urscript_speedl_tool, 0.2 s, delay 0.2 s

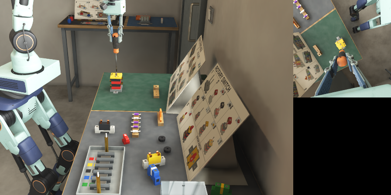R -144 408 1469, 2 100 3, -96 1 27, 31. Base. Camera 681, 1 45 89, 100 -2 0

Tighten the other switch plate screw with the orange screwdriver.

speedl(in_tool([0.002, 0.003, 0.001, -0.08, -0.02, -2.12]), a=5)
rq_move(214)
set_base([0.000, 0.000, 0.00])
